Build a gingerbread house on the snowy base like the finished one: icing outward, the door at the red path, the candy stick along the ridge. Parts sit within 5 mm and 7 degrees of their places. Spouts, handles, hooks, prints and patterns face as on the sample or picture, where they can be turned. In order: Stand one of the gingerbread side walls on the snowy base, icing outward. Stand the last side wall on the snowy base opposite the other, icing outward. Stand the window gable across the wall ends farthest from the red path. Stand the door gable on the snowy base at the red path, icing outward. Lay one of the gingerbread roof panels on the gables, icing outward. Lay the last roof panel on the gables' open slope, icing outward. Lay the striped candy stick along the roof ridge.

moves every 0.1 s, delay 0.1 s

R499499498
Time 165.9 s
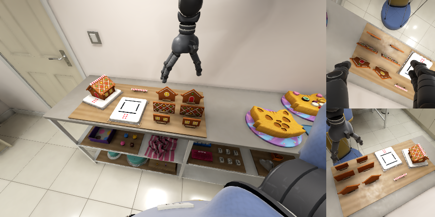C546 R525572381500600500404500473152t500408677i515590678m485590678e624465339

B499503498
B496512491
B491525482
B487537474
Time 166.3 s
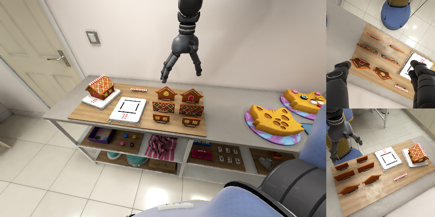C546 R524573380500600499404500473152t500408677i515590678m485590678e623464340

B484546468
B482553462
B481559458
R501500501 B480562456
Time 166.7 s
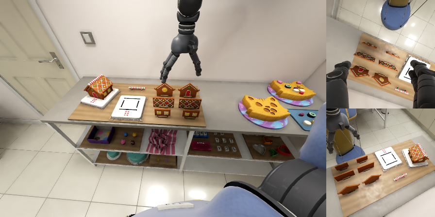C546 R524572381500600500404500473152t500408677i515590678m485590678e623464339

B480561457
R500499500 B481558459
B483550464
B485542470
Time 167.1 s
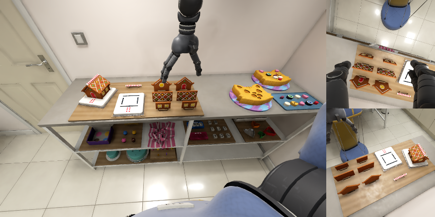C545 R525572381500600500404500473152t500408677i515590678m485590678e624465340

B489532478
B493520486
hold
hold
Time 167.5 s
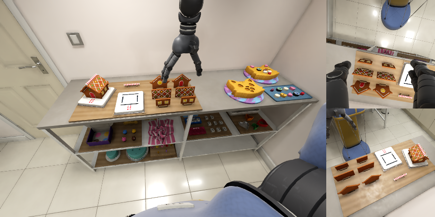C545 R525572382500600500404500473152t500408677i515590678m485590678e625465341

hold
hold
hold
R493501502500497500500t500506500i500494500m500494500
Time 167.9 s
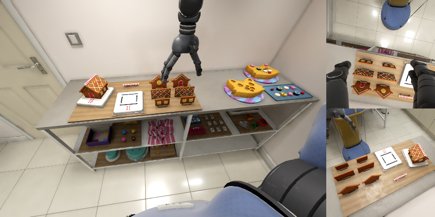C546 R524572381500600500404500473152t500408677i515590678m485590678e623465339

R490506508500494500500t500512500i500488500m500488500
R487511511500489500500t500511500i500489500m500489500
R486514511500484500500t500509499i500490499m500490499
R487515510500482501500t500507499i500490499m500490499
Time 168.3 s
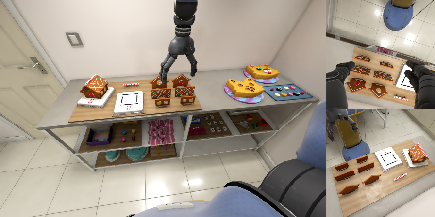C546 R521576385500600499408500461135t500420677i515578679m485578679e620465343

R488516509500482501500t500506500i500489500m500489500e490505511
R489516508500481501500t500506500i500488500m500488500
R489516508501481501500t500507500i500488500m500488500
R489518508501482501500t500508500i500488500m500488500
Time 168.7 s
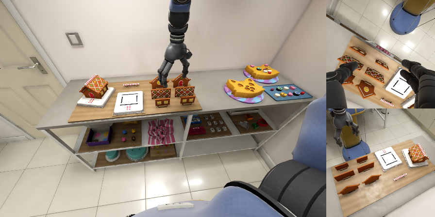C546 R516583389500600498422499438112t500429677i515563678m485563678e614467347

R489518508500482501500t500508500i500488500m500488500
R490518508500481500500t500509500i500488500m500488500e491515516
R490518507500481500500t500509500i500488500m500488500e494521519
R490518507500482501500t500509500i500488500m500488500
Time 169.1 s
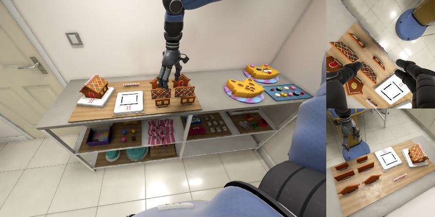C546 R512592393500600498442498418087t500439677i515549678m485549678e609470353

R490518508500482501500t500509500i500488500m500488500
R490519507500482500500t500510500i500488500m500488500
R490519506500481500500t500512500i500494500m500490500
R490519507500481500500t500512500i500495500m500495500e491517514
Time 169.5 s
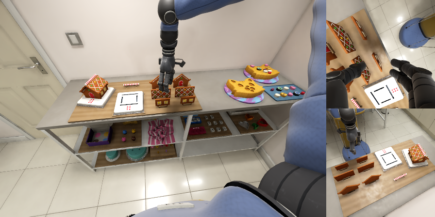C546 R508600397500600496466497406061t500451677i515534678m485534678e604476359

R491519506500482501500t500512500i500496500m500497500e494524516
R492520506500482500500t500512500e492521515
R492520506500481500500t500504499i500495499m500495499e488513512
R491520505500482500500t500503500i500499500m500499500
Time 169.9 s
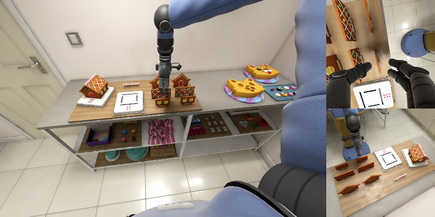C546 R504610400501600495497495400040t500467677i515529678m485529678e598483366

R493519505500484500500t500505499i500497499m500497499
R495516503500489500500t500511497i500493498m500493498
R497512500500495500500t500501500i500501500m500502500e500516509
R499506499m500504501e505518508
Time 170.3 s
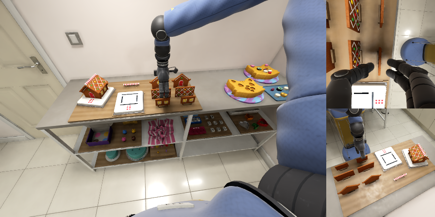C546 R502618402502600495514495401029t500473675i515525677m485525677e595488370

R500502499e507516506
R499500499i500502501
hold
hold
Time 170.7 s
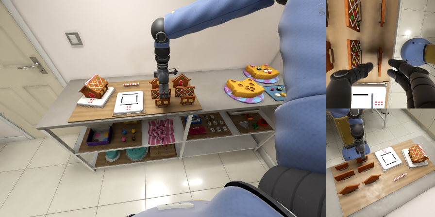C546 R502619402502600495513495401038t500469676i515529678m485529678e596491371

hold
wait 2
R499497498
hold
R499498498500499500500
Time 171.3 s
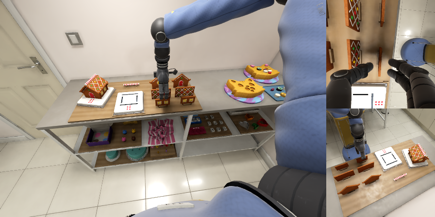C546 R502618402502600495513495401038t500469676i515530678m485529678e596491371

hold
hold
hold
R499507498500500501500t500504500i500495500m500496500
R498517499
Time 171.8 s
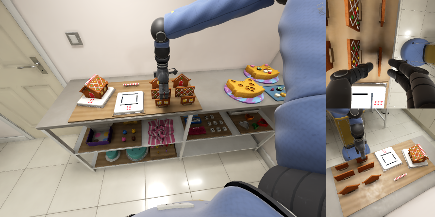C546 R502619402501600495514495401037t500469676i515529678m485529678e596492371

R498527499t500504500i500495500m500496500
R498531500t500504500i500495500m500496500
R499527499t500504500i500495500m500496500
R500517499500500500500t500504500i500495500m500496500e498511505
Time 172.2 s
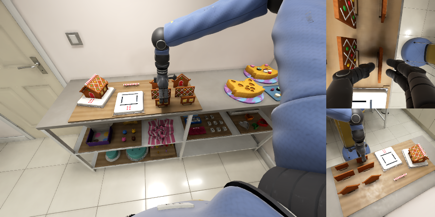C546 R501629402501600495514494401027t500474676i515524678m485525678e595498374

R500506498t500504500i500495500m500496500e499504502
R499501498t500504500i500495500m500496500
Rt500504500i500495500m500496500
Rt500504500i500495500m500496500
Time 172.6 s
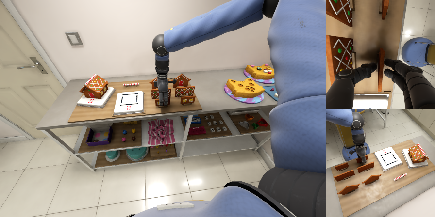C546 R501634402501600494514494401016t500480676i515517678m485519678e594501375

Rt500504500i500495500m500496500
Rt500504501i500495500m500496501
Rt500504500i500494499m500496500
Rt500499500i500499500m500495500
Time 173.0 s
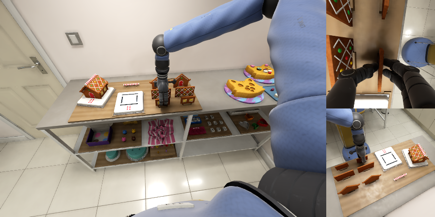C546 R501634402501600494514494401007t500484677i515512679m485515678e594500375

Rm500494500
Rm500495500
R500497499t500504499i500497499m500499499
R499490499t500509497i500493498m500497498
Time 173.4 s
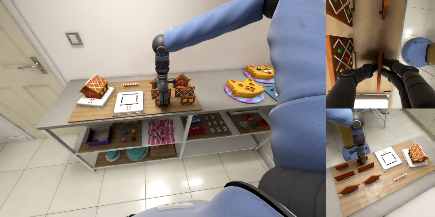C546 R501634402501600494514494401006t500482677i515512679m485510679e594500375

R499482499500499500500t500513495i500491496m500494496
R498472499500497500500t500512495i500490496m500492496
R496467499500494500500
R493470500500488501500m500491497e495482493
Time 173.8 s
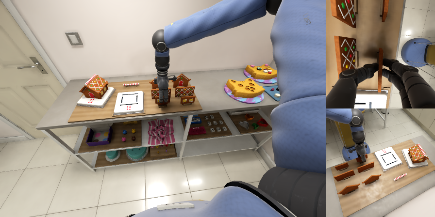C546 R501626402500600494517494402003t500485676i515510678m485511678e595495373

R490475501500484501500
R487479503500482500500
R484481504500481500500
R482484504500481501500
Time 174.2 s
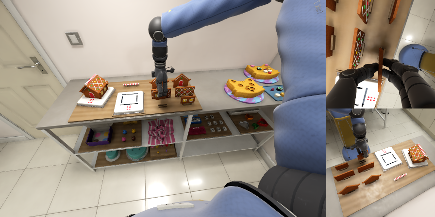C546 R497616403501600495540495408002t500485676i515510678m485511678e590488371

R480485504499481501500
R480487505500482501500
R478489505500482501500
R478491505500482501500e474492501
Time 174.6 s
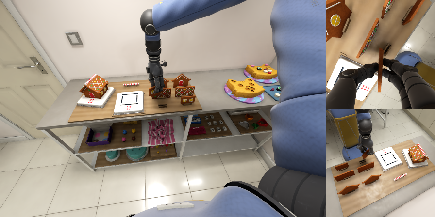C546 R489610406501600494563495423002t500485676i515510678m485511678e582484371

R477492505500481500500
R477494506500481501500
R476496506500482501500
R477497506500482501500
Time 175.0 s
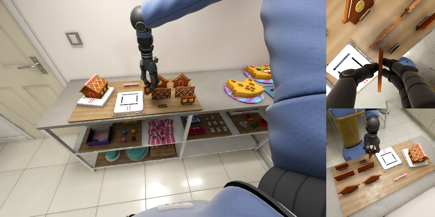C546 R481608408502600494580495440002t500485676i515510678m485511678e573481371

R477498505500482500500
R477501505499482500500
R477503505500481501500
R478505506500481501500e475509505
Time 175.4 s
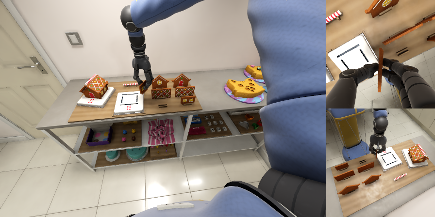C546 R471608411503600493593494463002t500485676i515510678m485511678e561480371

R480507505500482501500e477515508
R481511504499482500500e476516508
R482513505500482500500e475512505
R485517503500483500500
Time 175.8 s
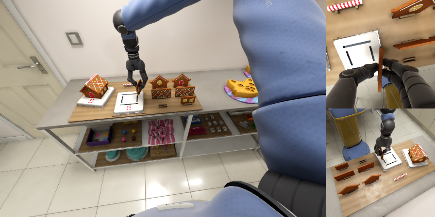C546 R463612414504600492599495491002t500485676i515510678m485511678e551484373

R489518501500484501500e484516507
R494516500500489501500e493519509
R498513500500495500500e498520509
R499507499e499514506
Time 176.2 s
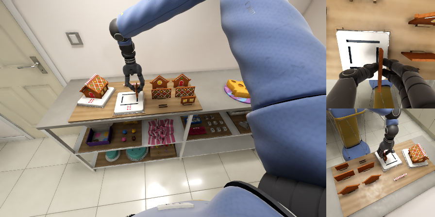C546 R458621415506600493599495513002t500485676i515510678m485511678e545490376

hold
hold
hold
R500499499
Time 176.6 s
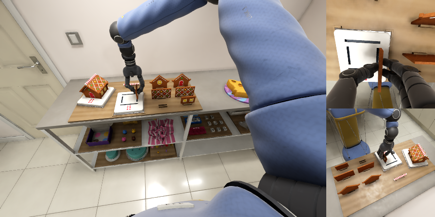C546 R458622415506600493599495514002t500485676i515510678m485511678e545491376

hold
hold
hold
R497501500
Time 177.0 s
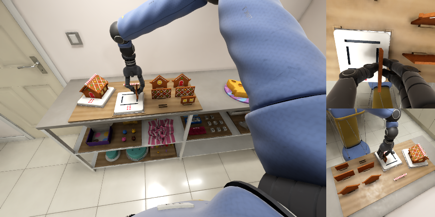C546 R458622415506600493599495514002t500485676i515510678m485511678e545491376

R495505501501500500500
R494508502
R495508502
R497507500
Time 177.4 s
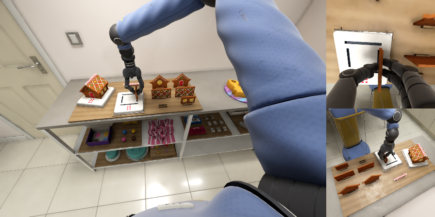C546 R456625416506600493599495513002t500485676i515510678m485511678e543494377

R498505499501500500500
R499504499
R499504500
R499505499501500500500
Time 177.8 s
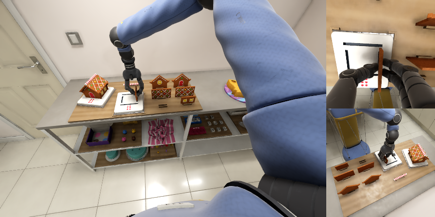C546 R456628417506600494599495513002t500485676i515510678m485511678e542495378

R499504498502500501500
R499504497504500501500
R500504497505500501500
R500504497
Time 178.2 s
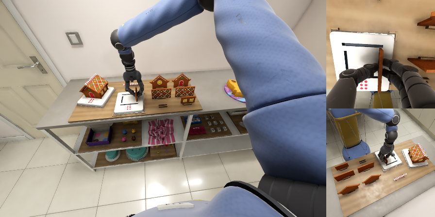C546 R456630416505600498599496513002t500485676i515510678m485510678e543496378

R500504498502500500500
hold
hold
R500501498t500508497i500492497m500493497
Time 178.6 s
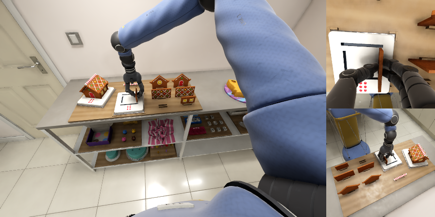C546 R456631416504600501599496513002t500485676i515510678m485511678e544496378

Rt500503499i500497499m500498499
Rt500499500i500501500m500501500
Rt500498500i500502500m500502500
Rt500497500i500503500m500503500
Rt500496500i500504500m500504500
R499499499t500491500i500511500m500510500
